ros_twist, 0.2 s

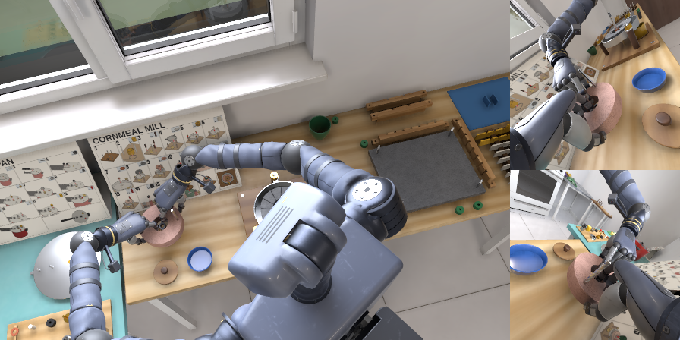R 571 62 74, 0 21 -98, 2 98 21, 24, tips 15 19 124, 15 72 125, 7 45 63, -10 43 56, -22 42 51. L 572 155 73, 0 -21 -98, 2 98 -21, 24, tips 15 -20 124, 15 -73 125, 7 -45 62, -10 -43 56, -22 -42 51. Base. Camera -67 146 1307, 40 -27 -88, -68 -73 -9

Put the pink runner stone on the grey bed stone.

right_twist: {linear: {x: -0.053, y: -0.063, z: 0.136}, angular: {x: 0.00, y: 0.00, z: 0.00}}
right_gripper: {position: 0.009}
right_thumb: {thumb_x: -0.005, thumb_y: 0.006, thumb_z: -0.005}
right_index: {index_x: 0.000, index_y: 0.000, index_z: 0.000}
right_middle: {middle_x: 0.000, middle_y: 0.000, middle_z: 0.000}
right_ring: {ring_x: 0.000, ring_y: 0.000, ring_z: 0.000}
right_little: {little_x: 0.000, little_y: 0.000, little_z: 0.000}
left_twist: {linear: {x: -0.053, y: -0.067, z: 0.143}, angular: {x: 0.00, y: 0.00, z: 0.00}}
left_gripper: {position: 0.009}
left_thumb: {thumb_x: 0.000, thumb_y: 0.000, thumb_z: 0.000}
left_index: {index_x: 0.000, index_y: 0.000, index_z: 0.000}
left_middle: {middle_x: 0.000, middle_y: 0.000, middle_z: 0.000}
left_ring: {ring_x: 0.000, ring_y: 0.000, ring_z: 0.000}
left_little: {little_x: 0.000, little_y: 0.000, little_z: 0.000}
cmd_vel: {linear: {x: 0.000, y: 0.000}, angular: {z: 0.00}}
